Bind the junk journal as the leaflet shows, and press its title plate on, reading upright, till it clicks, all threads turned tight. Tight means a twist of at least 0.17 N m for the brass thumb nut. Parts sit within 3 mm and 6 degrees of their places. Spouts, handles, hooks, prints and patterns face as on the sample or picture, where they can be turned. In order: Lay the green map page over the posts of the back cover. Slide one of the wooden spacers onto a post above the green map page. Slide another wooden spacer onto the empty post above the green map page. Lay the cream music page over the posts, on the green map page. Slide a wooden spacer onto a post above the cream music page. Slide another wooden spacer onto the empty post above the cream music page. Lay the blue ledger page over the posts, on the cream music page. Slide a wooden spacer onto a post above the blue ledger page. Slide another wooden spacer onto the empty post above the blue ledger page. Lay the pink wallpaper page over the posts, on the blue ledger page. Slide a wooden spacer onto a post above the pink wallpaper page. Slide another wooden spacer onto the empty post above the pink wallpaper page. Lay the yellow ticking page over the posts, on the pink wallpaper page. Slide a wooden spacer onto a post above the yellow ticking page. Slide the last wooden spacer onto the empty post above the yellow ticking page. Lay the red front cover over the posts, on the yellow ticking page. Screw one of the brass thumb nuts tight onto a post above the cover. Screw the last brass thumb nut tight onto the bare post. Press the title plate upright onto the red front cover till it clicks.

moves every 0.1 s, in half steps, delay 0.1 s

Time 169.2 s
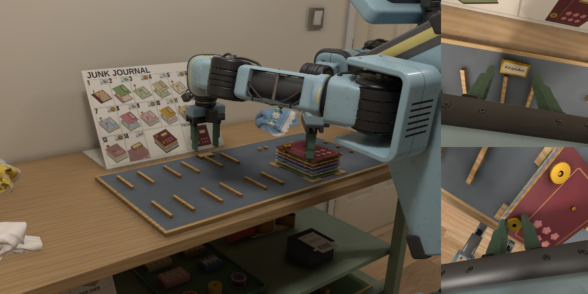C519 R564617560500600500518500598024e620555613 L492623598501600499584499554062e506557523

R500502500501606502500
R500502500500608500500e499490498
R500502500500608500500
R500502500500608500500
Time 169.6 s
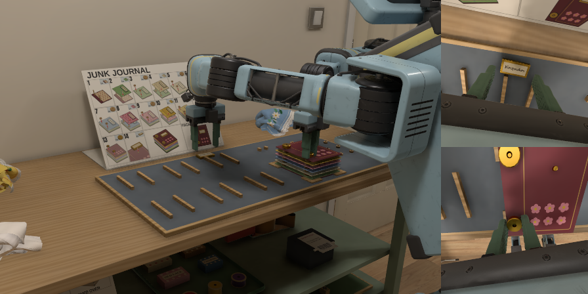C519 R564617560500600500583500556024e620553612 L492623598501600499584499554062e506557523

R500502500500608500500
R500502500500608500500e499492498
R500502500500608500500
R500502500500608500500
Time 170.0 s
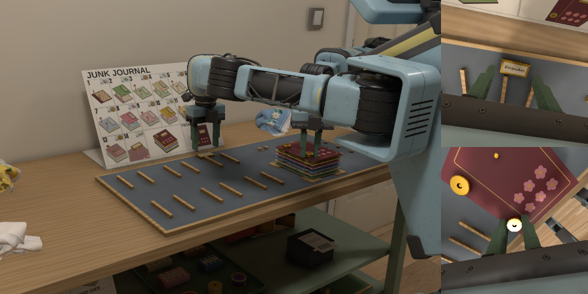C519 R564618560500600500598500478024e620552612 L492623598501600499584499554062e506557523

R500502500498608501500e499494498
R500502500500608500500
R500502500500608500500
R498502501501608502500e499492498
